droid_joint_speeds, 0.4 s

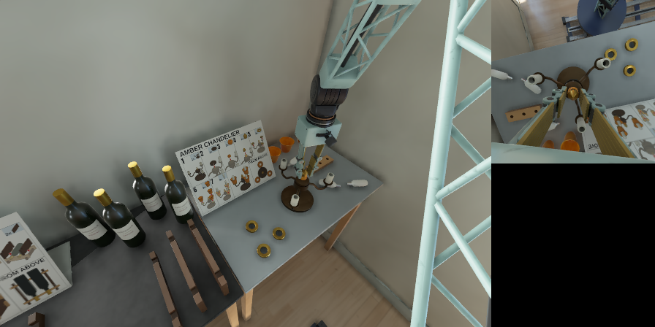R joints -14 32 116 0 32 165, 677 165 189, 0 0 -100, -50 87 0, 36. Torso joints 146. Base. Camera 59 233 780, 69 20 -69, 28 -96 0

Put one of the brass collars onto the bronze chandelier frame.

[0.00, 0.00, 0.00, 0.00, 0.00, 0.00, 0.78, 0.000, 0.000, 0.000, 0.000]
